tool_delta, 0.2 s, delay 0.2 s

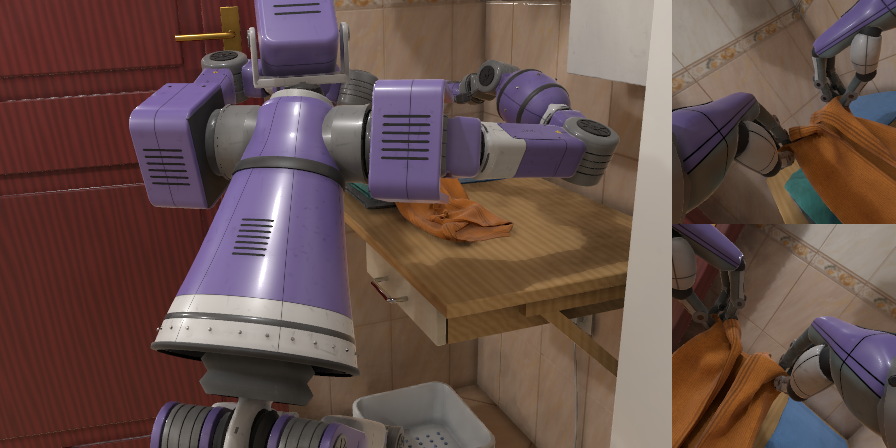R 192 307 1547, -32 85 42, -51 -53 68, 2, tips 15 42 123, 20 59 126, 3 59 125, -12 52 122. L 78 306 1505, 9 85 52, -14 53 -84, 1, tips 16 -43 123, 21 -59 125, 4 -58 125, -12 -53 121. Base. Camera 1268, -2 33 94, 100 5 0

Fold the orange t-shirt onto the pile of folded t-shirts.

R494526500498499502498t502518492i499485494m501494497r500500500 L489476499502498497499t501483493i499513495m500507497r500500500 B500500500
